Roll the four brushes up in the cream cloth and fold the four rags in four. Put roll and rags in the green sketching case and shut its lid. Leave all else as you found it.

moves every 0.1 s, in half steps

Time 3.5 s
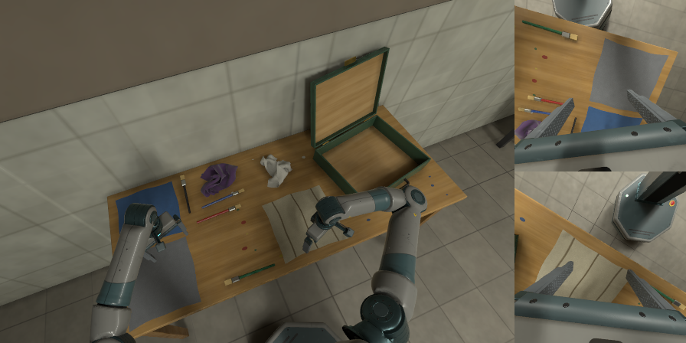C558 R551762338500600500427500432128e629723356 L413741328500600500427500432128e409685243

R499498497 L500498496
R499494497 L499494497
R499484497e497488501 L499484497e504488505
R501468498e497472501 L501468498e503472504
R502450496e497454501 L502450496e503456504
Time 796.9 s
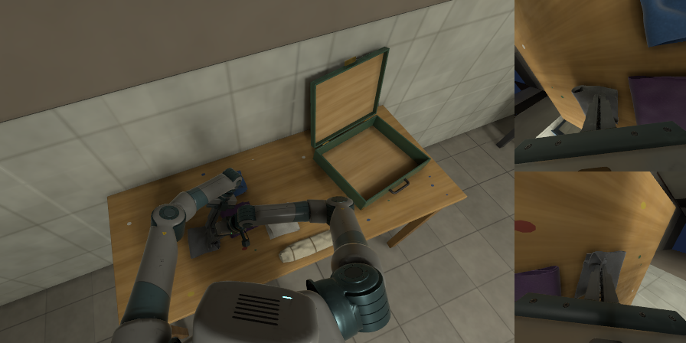C558 R440783345435575491430436468004e568727350 L437783362455577454579558520004e426693329

hold
hold
hold
R499498497500500500510 L499498497500498500510
R499500497500500500503 L499498497500500500503
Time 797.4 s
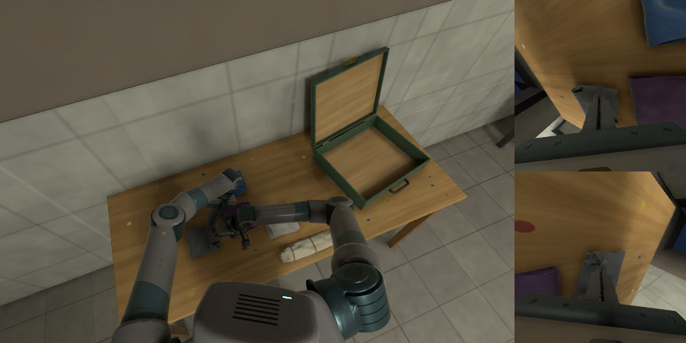C558 R440783345435575491430436468004e568727350 L437783362455577454579558520011e425693329

R501500498500500500506
L499498497500500500497
R501498498 L499496497500500500506
hold
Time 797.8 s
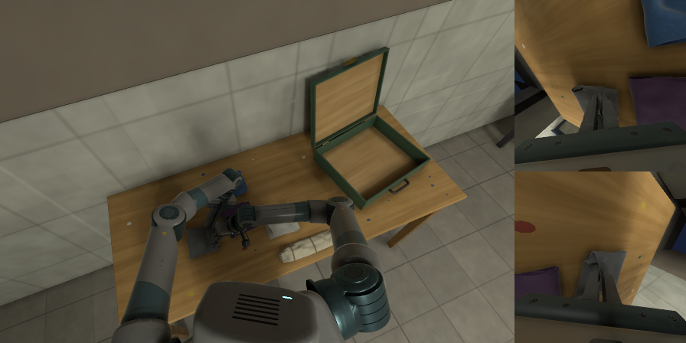C558 R440784345435575491430436468009e568727350 L437783362455576454579559520010e426693329

R499498497500500500506 L502498496500500500505
R501498498
hold
hold
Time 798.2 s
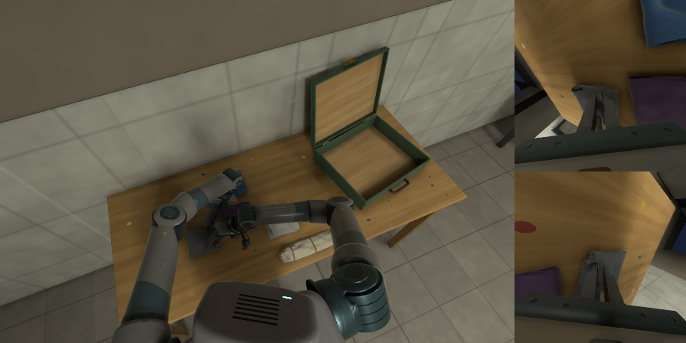C558 R440784345435575491430436468015e569727350 L437784362455576454579559520015e426693329

R501498498502500496503 L501498498502500496503
R507500499504500489500 L506498501504498489500
R512502502507502479500 L512500502508496482500
R518504505511502467500 L518504505510496474500
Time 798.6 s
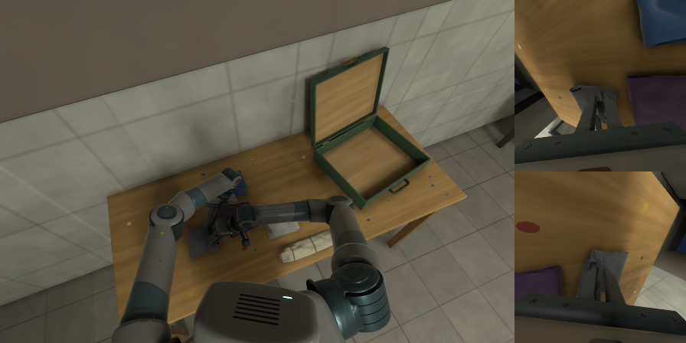C558 R441784346439579493427440467018e567726351 L438784363459579455581554521018e423693329

R521506507514504462500 L522506505512496470500
R526508507515504460500 L526508507512496470500
R527504508514504462500e443474528 L527504508511496472500e460494494
R532498508512502466500 L529498509510496474500
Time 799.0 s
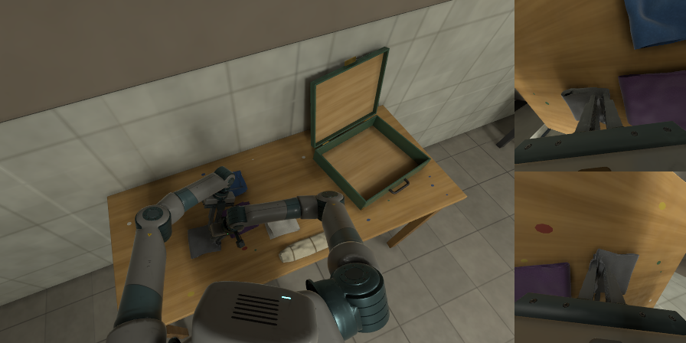C558 R445785347457590500416459465018e559723354 L442785364473588460588539526018e415692327

R528482506511502472504 L526482510509496475504
R524466502510502474500 L520464509509494475500
R516444493510502474511 L509444509510494474506
R508426486509502471500 L498428512511494472500
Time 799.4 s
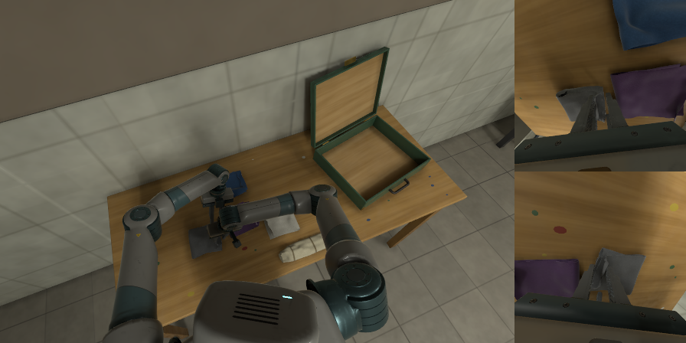C558 R449781348471595506410475464029e552718359 L446781366487593464592525530028e406689326

R503422481509502471504 L492422511511496472505
R500426479508502473500 L489426512509496475500
R500444484507502479500 L492444510506498481500e453472486
R501466489 L496466503
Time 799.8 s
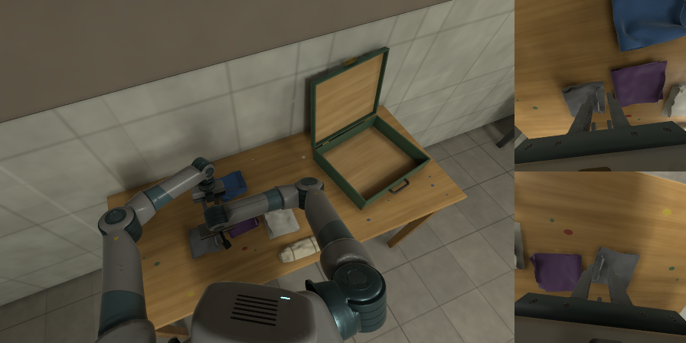C558 R450769345486598511407491464033e540712362 L444769368501595470594510533033e394683323

hold
L503494499
hold
hold
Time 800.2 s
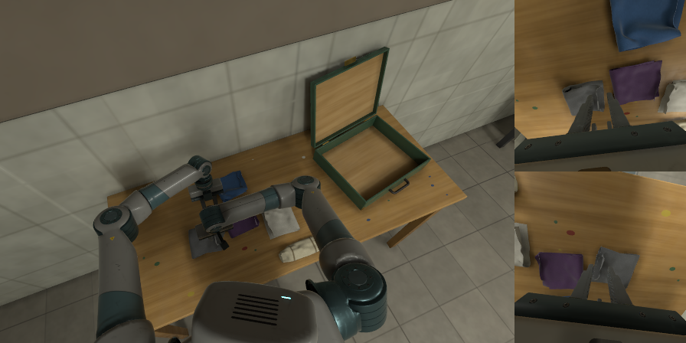C558 R450768345488599512407493465033e538711362 L444767369503595470594508533033e393682323

hold
hold
hold
L502500496
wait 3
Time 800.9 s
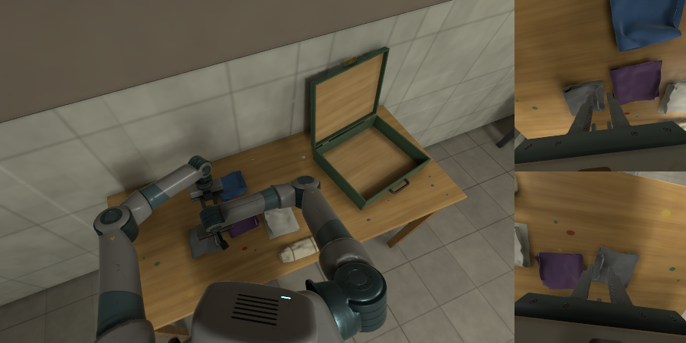C558 R450768345488599512407493465033e538711362 L444768369503595470594508533033e393682323

R501498498501492498500 L494496494503492499500
R504496497501484498503 L486494492504484497500
R505494496502472496500e504478514 L472494489505474498500
R507494492500464496500 L464494487508468498503
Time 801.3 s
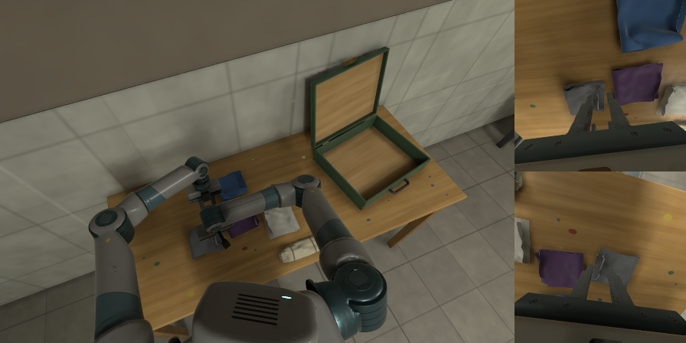C558 R450767345488599512410494458036e538709363 L442767368506596472591506540033e389682320

R508492493501458494500 L460492485508464498500
R508492493501458494500 L459492484509462496500
R508492493501456494500 L459492484509462496500
R508492493500456496503 L458492486509462496500
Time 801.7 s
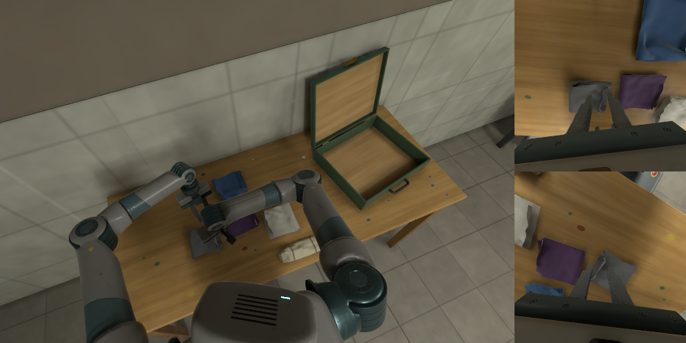C558 R451766344489599510422498437036e538705366 L435766366513597479581502559036e377682313

R510490494500456496500 L458492486509462496500
R509492496502458496500 L458492486508460498503
R505494503502458496500 L463494484505460498500e451494460
R501498510501458498500 L469496485503460499500
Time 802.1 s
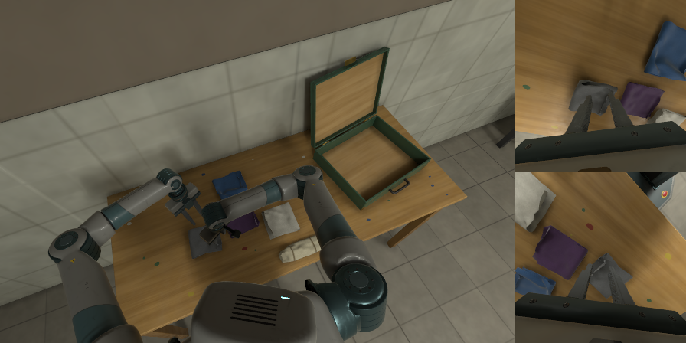C558 R453765344489599508440500420039e539702367 L428765364518598487566498575039e367682305

R497500519501456498500 L474498486499458502500
R495502522502456501500 L478500486498458504500
R493502526502456501500 L480502487496456503500
R493502526501456503500 L481504485496458503500
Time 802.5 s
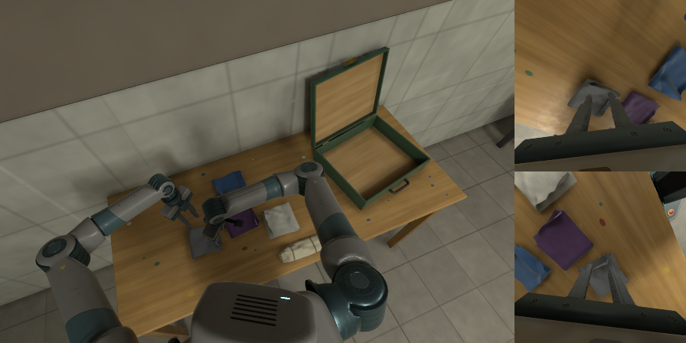C558 R452766347488599506462501407039e541698369 L424766362520598491546499589039e362681300

R491502525501456503500e506474510 L481504485496456503500
R490502526501456503503e506474510 L481504485496458503503
R490502526501456503500e505480507 L481502485496456503500
R493504526501458503500e504486505 L479502484496456503500
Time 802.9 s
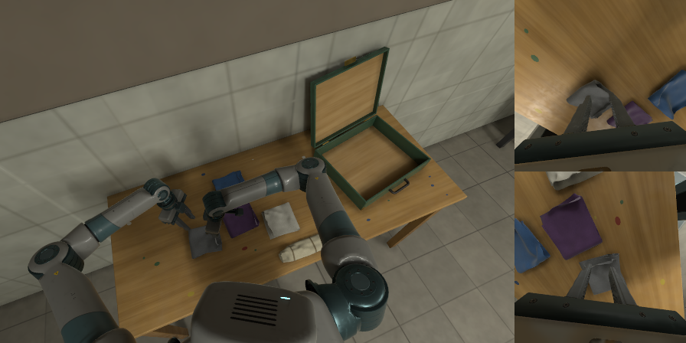C558 R450767352486599502487500401042e542695370 L421766359520598494522501597042e358681296

R493504526501458503500 L481502485496456503500
R492504527501458503500 L481504485498458504500
R485510528499458502500 L486510488497458505500
R478518531498462499503 L494518490497458505500
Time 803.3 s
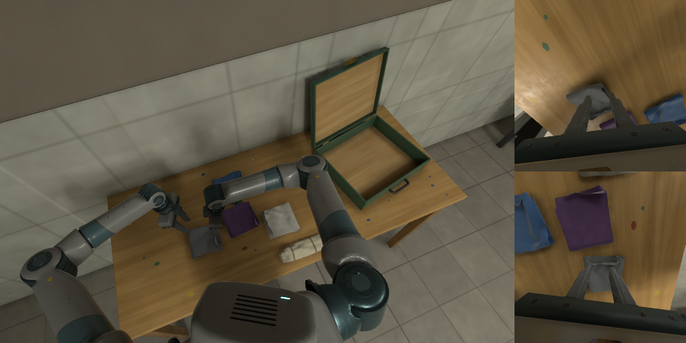C558 R448768356484599498511500401042e542693371 L417767357519598497497503600042e355682292

R466528536495464497500 L505530496496458507503
R460536540495468497500 L511538497496458507500
R460536535493474496500 L514536499496462507500
R467530527495480497500 L513530498497470505500
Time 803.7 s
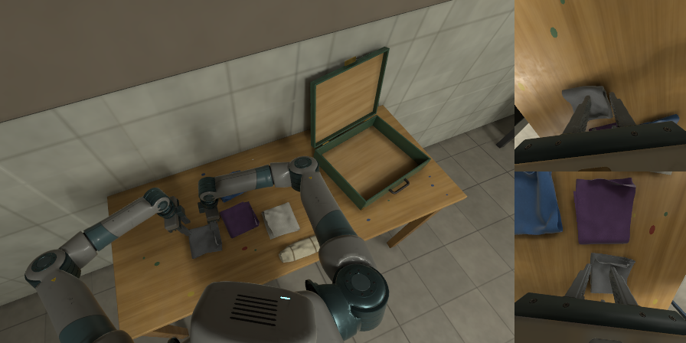C558 R442773363487599492530496405045e534693370 L418773357516599499474505596045e356685292

R480518516 L510518499498480504500e512510511
R492508507500494500500 Le507502508
hold
hold
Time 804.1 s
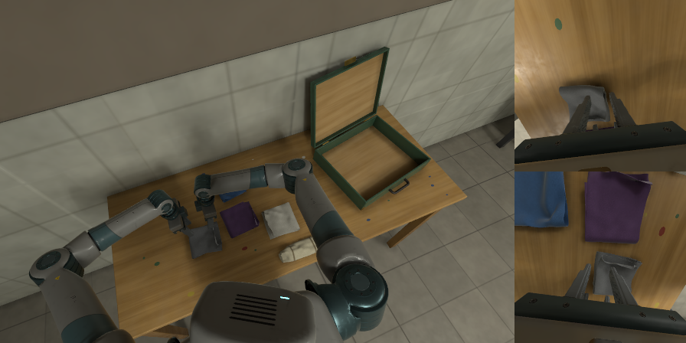C558 R439776365489599490535495406045e531694369 L419776357515599500465505594045e357686293

hold
L503498499
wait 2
R504498500 L504498500
hold
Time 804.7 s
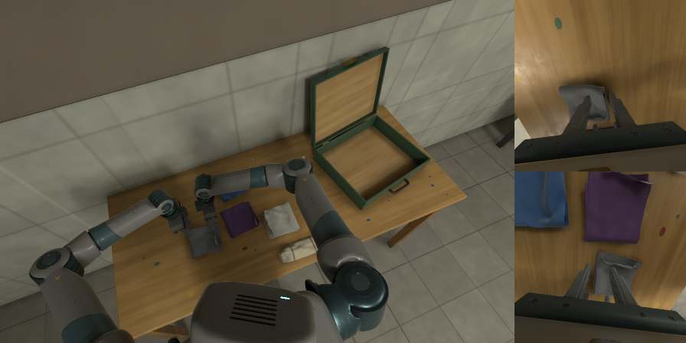C558 R439776365489599490535495406045e531694369 L419776357515599500465505594045e358686293

hold
hold
hold
R500512496 L501510498
R498526495500500500503 L501526498
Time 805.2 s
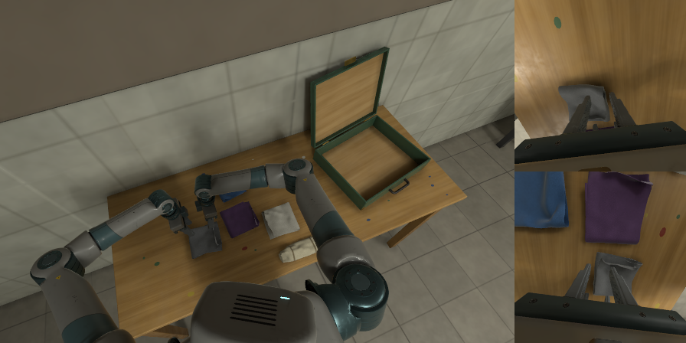C558 R439777365489599490535495406045e531694369 L420777357515599500465505594045e358686294

R495544493 L499544497
R495550493 L500552496
R497548494 L500548496
R498538495502500501497 L501538498502500501497
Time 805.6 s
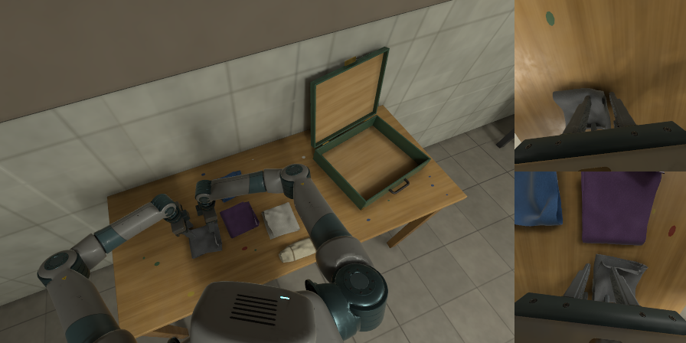C558 R438785364489599490535495407047e529699367 L419785357515599500465506594045e359691293

R502526496 L504526497
R503518495500500500495 L504518497500500500495
R504510493 L503510495
R504504493498500499495 L504504493500500500494
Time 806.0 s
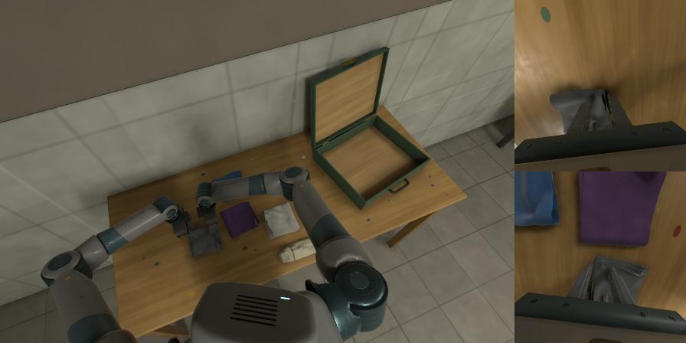C558 R438788363489599490535495406035e529701366 L420788356515599500465506594031e360693293

R506502489 L503502490
R506502489500500500495e497498501 L503504490498500499495
R507502488 L504504489
R506502489498500499495 L504504489498500499495
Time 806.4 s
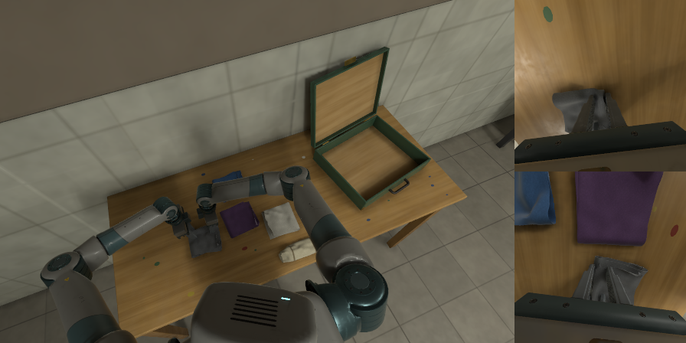C558 R439788362489599490535494407025e529701366 L420788355515599499465506594022e360693293

R507502488 L505504487
R507504488498500499495 L505504487497500501495
R506504485498500499500 L506504485
R507504488498500499495 L506504485497502501495
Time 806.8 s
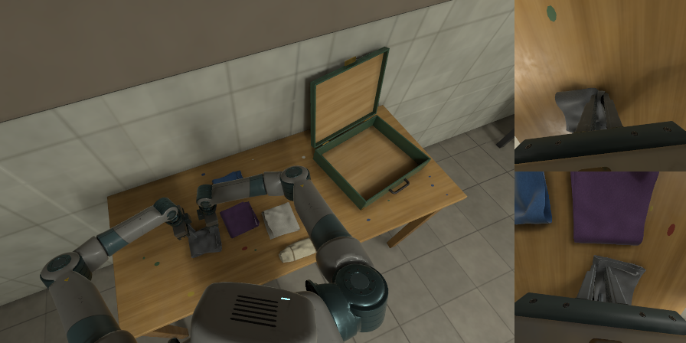C558 R439788360489599489535493407017e529701366 L421788354515599498465507593014e360693293

R507504488 L505504487498502499500
R506504489498500499495 L504504489498502499496
L504502489498500499500
R506504494498500499497 L503504490498500499497
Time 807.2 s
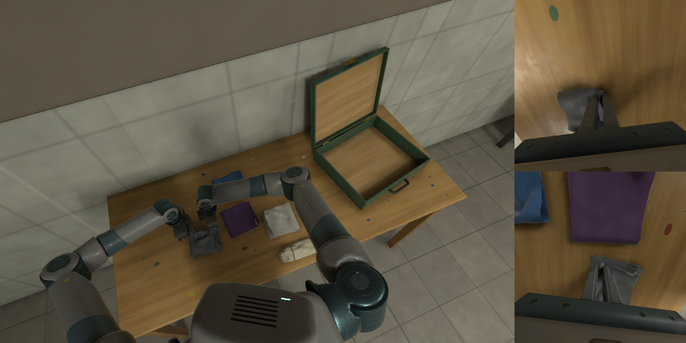C558 R440788359490599488535492407009e529701366 L421788353516599498466508594009e360693292

hold
R505504496498500499497 L501504494498500499497
hold
R504504497498500499497
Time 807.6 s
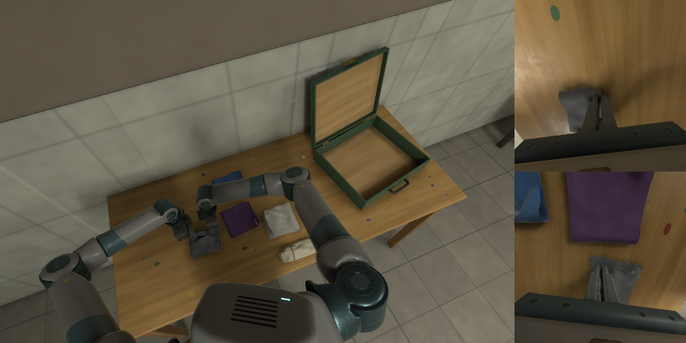C558 R440788359490599487535492407003e529701366 L421787352516599497466508594006e359693292

hold
L502504496499500502497
L502504496499500502504
L500506496499500502504
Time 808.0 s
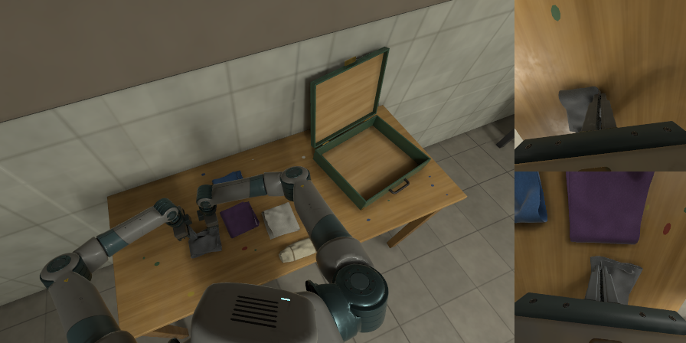C558 R440788359490599487535491407003e529701366 L421787352516599497466508594005e360693292

R505504498500500500504 L500506496500500500504
hold
hold
hold
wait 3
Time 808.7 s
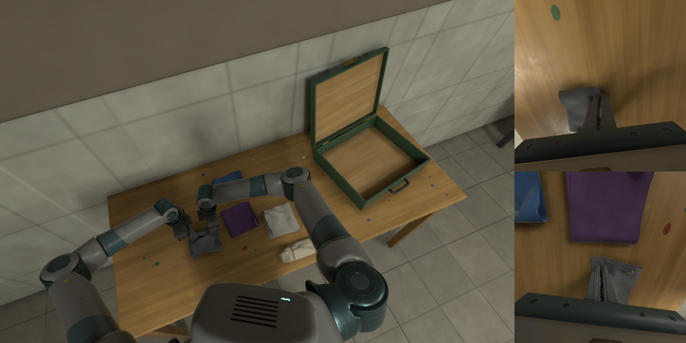C558 R440788359490599487535491407004e529701366 L421787352516599497466508594005e359693292

R505500496503500499500 L500500496
R505494496 L501494494502500501500
R506484494504500500500 L502486492504500502500
R506474494505500503500 L502476492505500503500
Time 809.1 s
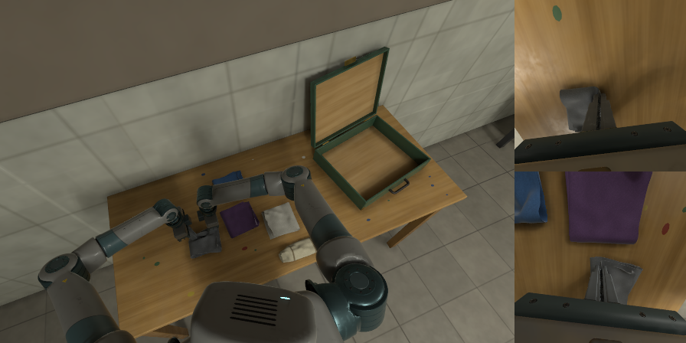C558 R440786358490599489535493407004e530701366 L421786352516599498466507594004e359693292

R508464490507500504500 L504464489507500504500e487478495
R507456488507500504500 L505456487507500504500e486472497
R508450486508500502500 L508450486508500502500
R508448486506500501500 L506448485
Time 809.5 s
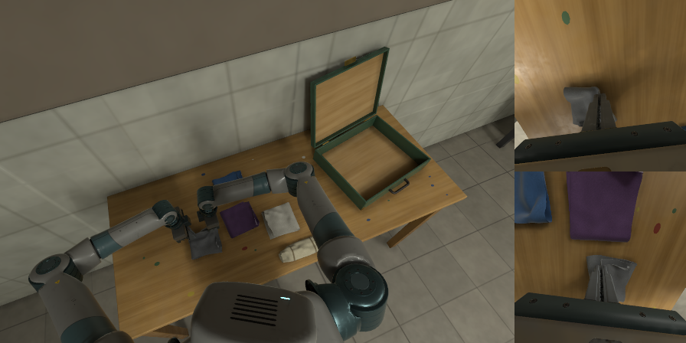C558 R441779357488599493535498406003e533698368 L422779350514599503465502594004e356689290

R505454487506500501500 L506454485504500502500
R505464487 L507462488504500502500
R505478491 L505476491
hold
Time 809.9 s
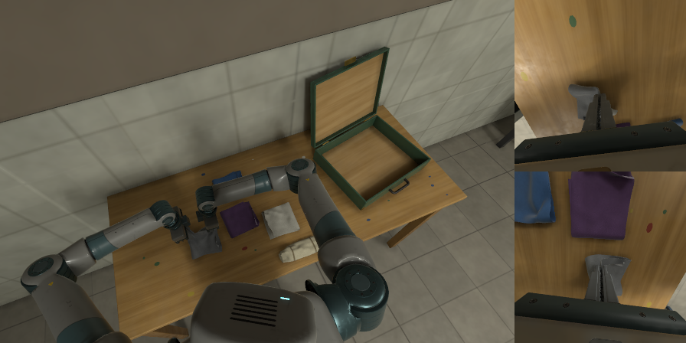C558 R441774355487599495535500406003e534695369 L423774348513599505465500594004e354686289

hold
hold
R501498498
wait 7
R502506501501500498500 L502504501501500498500
R500514504499500497500 L500512504501500494500
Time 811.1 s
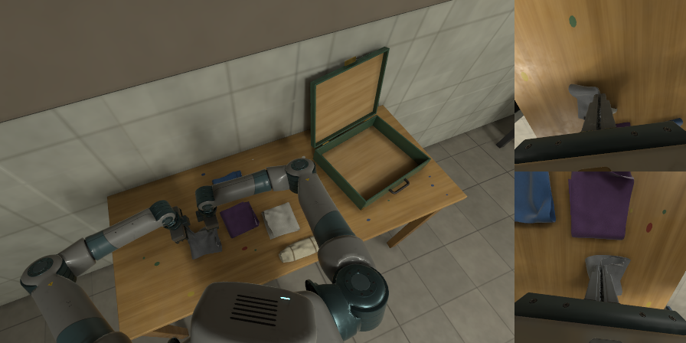C558 R441774355488599495535500406003e533694369 L423774348514599505465500594004e354686289

R498524508498500495500 L499522506500500491500
R497530510499500493500 L498528508501500487500
R498534512500500491500 L497530510501500487500
R498534512501500489500 L497528510503500486500
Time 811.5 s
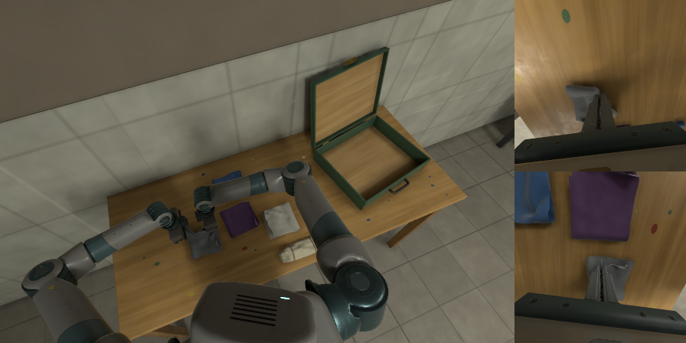C558 R440780357492599494535497406003e530696368 L422779350521598504466503594004e353689287

R498528512501500489500 L498524508502500488500
R499524511504500489510 L499520506504500489500
R499514511505500491506
R500508509503500495513 L503506499503500495500
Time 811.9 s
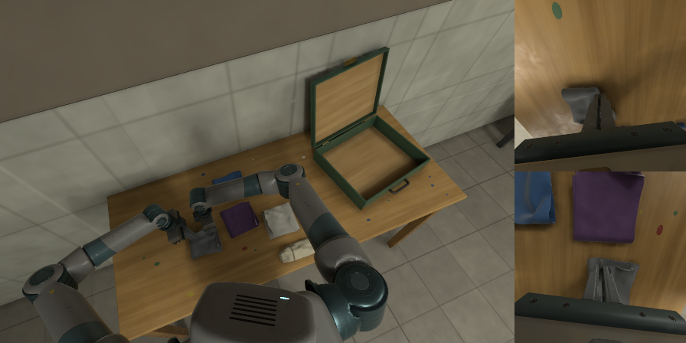C558 R440784359498600495535496406009e525697366 L421782351526596506466503594004e353692284

R500502509502500496500 L503502499502500496500
R501500507501500498519 L503500499
R498498508501500498500 L503498499501500498500
R498496508501500498514e487492499 L501498498501500498500
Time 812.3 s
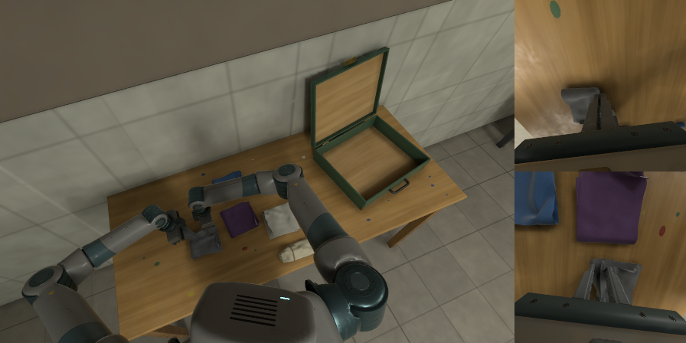C558 R439784361499600496535496406040e523697366 L421783351528596507466503594004e352692283

R496492511e486488501
R497490514499500497509
R496488516 L503498499
R498488512498500499500
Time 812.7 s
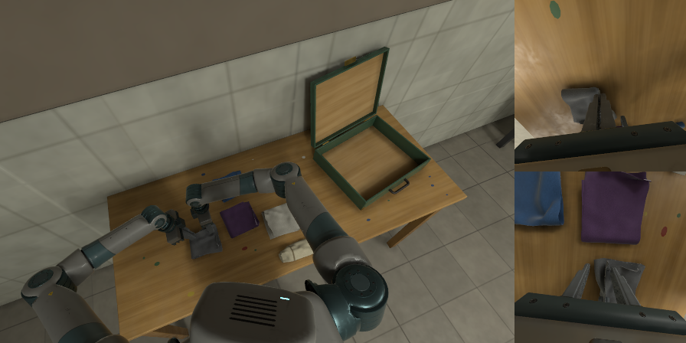C558 R438783363501600495535496406051e521695366 L421783351528596507466503594004e352692283

R501490507498500499500
hold
R502496501
hold
hold
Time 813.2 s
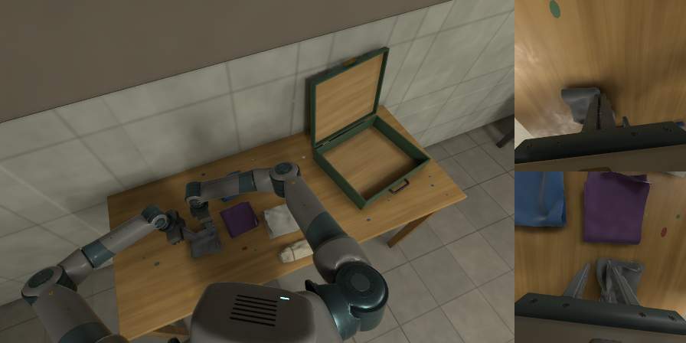C558 R438782364501600495535495406051e520694366 L421783351528596507466503594004e352692283

hold
R504506497498500499500
R503514495498500499497
R503522495496500498500
R503526495
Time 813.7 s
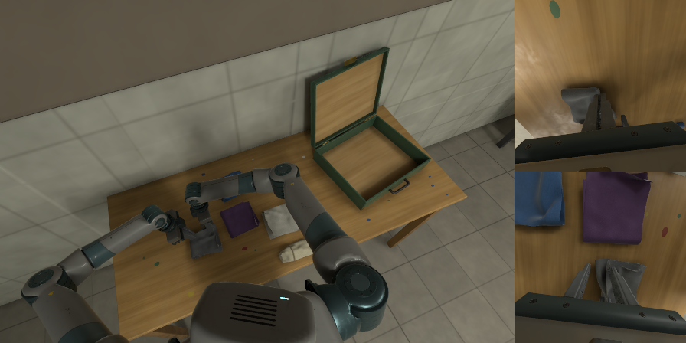C558 R438784363502600494535493406048e520696366 L421783351528596507466503594004e352692283

R504524497497500501500
R505522496497500501495
R505514496
R504508493498500499495
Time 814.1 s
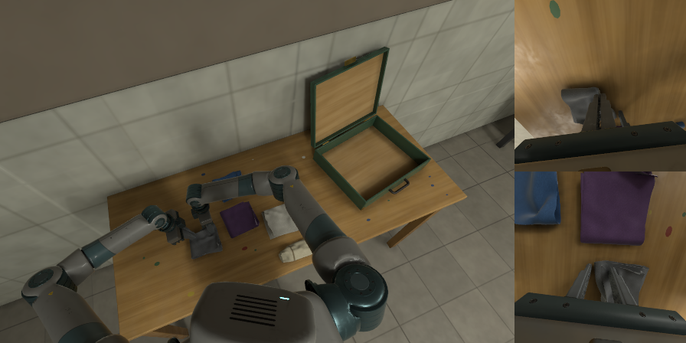C558 R438788363502600492535492407043e519698365 L421783351528596507466503594004e352692283

R505504491
R505502491498500499495
R506500489
R508500490498500499495
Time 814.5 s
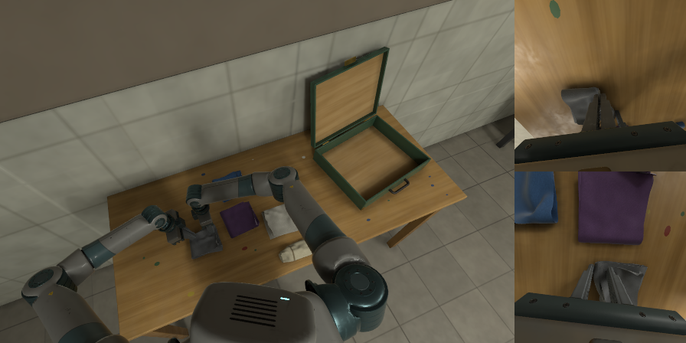C558 R439788362502600491535491407033e519699364 L421783351528596507466503594004e352692283

R508500490496500498500
R508502490496500498495
R506500489496500500500
R506500489496500500495
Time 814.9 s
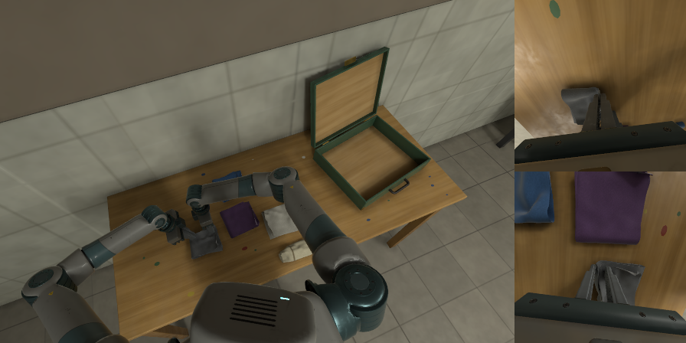C558 R439788360503599489535489407023e519699364 L421783351528596507466503594004e352692283

R508500490495500497500
R508500490496500498495
R506500489496500498500
R505502491496500498495
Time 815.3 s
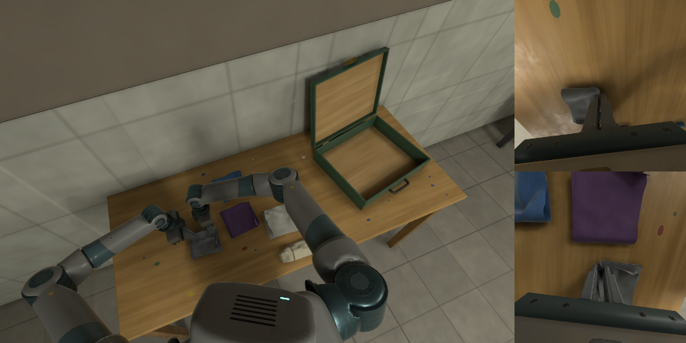C558 R440788359504599487535486407014e519699364 L421783351528596507466503594004e352692283

R506500494
R506502494498500499497
hold
R504502497500500500497
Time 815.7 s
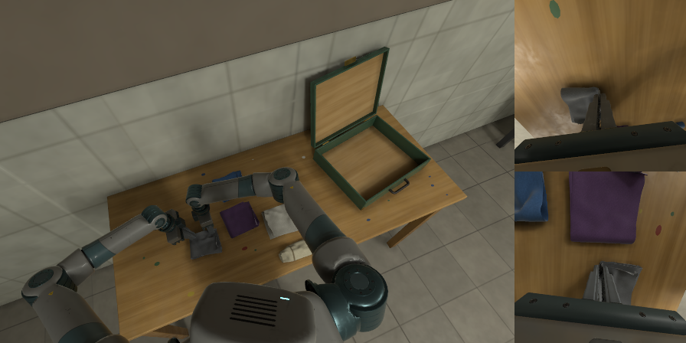C558 R440788358505599485534485407008e519699364 L421783351528596507466503594004e352692283

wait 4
R504500497
hold
hold
hold
R504496497502500501500
R504490497504500505500 L503496499499500502500
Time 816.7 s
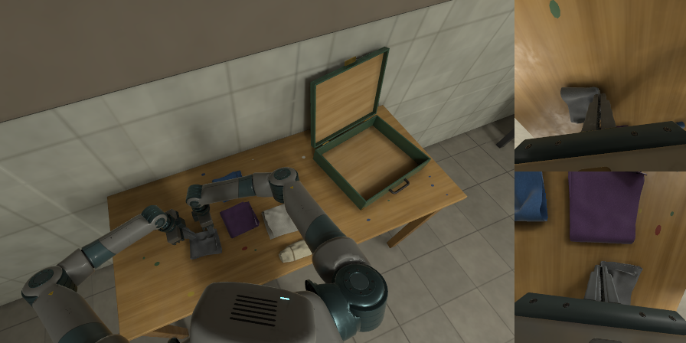C558 R440788358504599486535485407005e519700364 L421783351528596507466503594004e352692283

R504482497508500507500 L503496499498500504500
R504474497509500509500 L504492497499500506500
R504466493508500511500 L503484495500500509500
R505460491509500512500 L505474491500500512500
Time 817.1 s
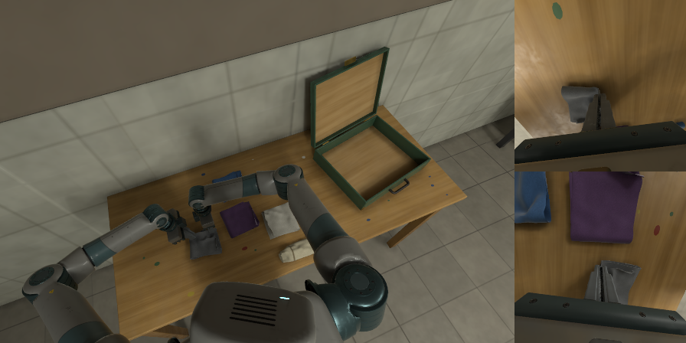C558 R440784358499600490535491407005e523698366 L421781351525597506466503594004e353692284

R507452488508502514500e536478517 L507464488499498515500
R507450488507502516500 L508460486499500515500
R507454488506502515500 L508462486499500515500
R506464489505500512500 L506468489498500512500
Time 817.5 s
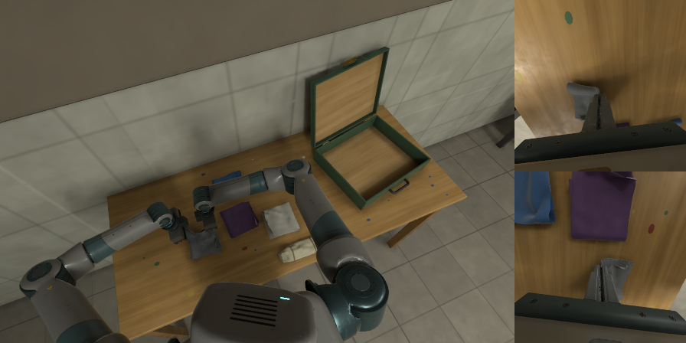C558 R441776356491599495535498406005e530695369 L422775349517598506465500594004e353688286

R505476491 L505478491
R503488495
hold
L501498498
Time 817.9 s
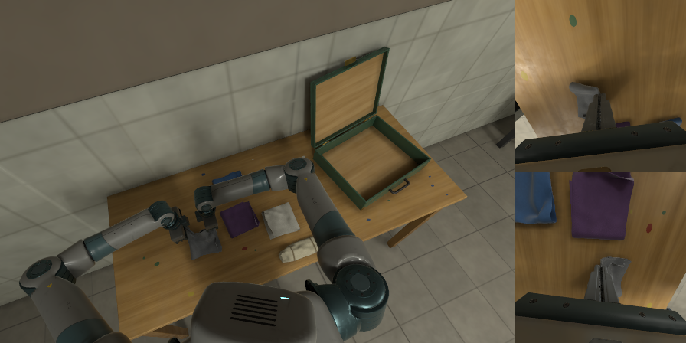C558 R441774355489599496535500406005e532694370 L422774348515599505465500594004e353686288

hold
hold
R502484496501500503500 L505484496502498501500
R504468493503498504500 L505468491e496480503
R506448489502496505500 L507448488503496504500
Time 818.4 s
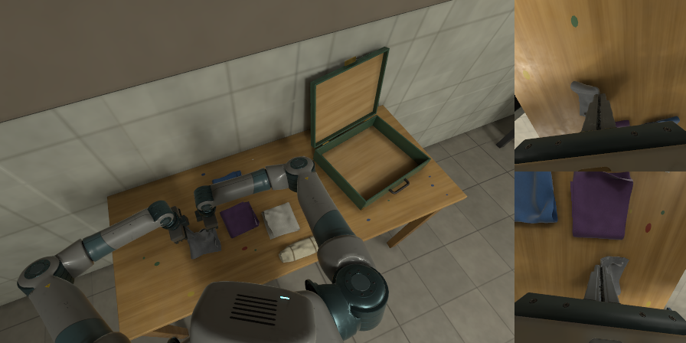C558 R441772355488599496535501407005e533693370 L423771348514599506464500593004e353685287

R508434486502494505500 L508434482502494505500
R509424484502494505500 L509426480503494506500
R509418484502494505500 L509422480502494505500
R508414486503492504500 L510418482502492505500
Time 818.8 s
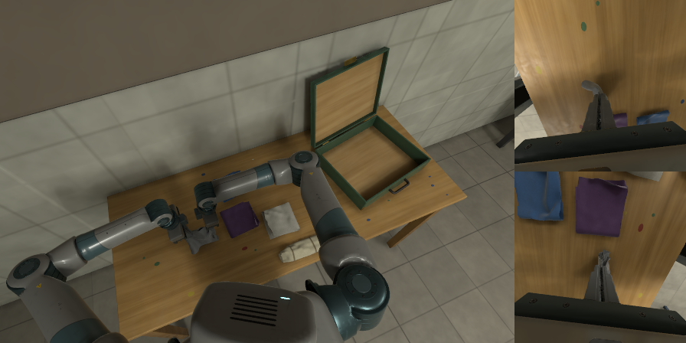C558 R442759353485599497538503408005e535687372 L424759345511599508461497592004e351679287

R506410489503490504500 L510412482503490504500
R505406491504488502500e503440515 L511406483503488504500
R506402494505486503500 L510402485503486504500
R507400495505486503500 L512402486504486502500e496444507
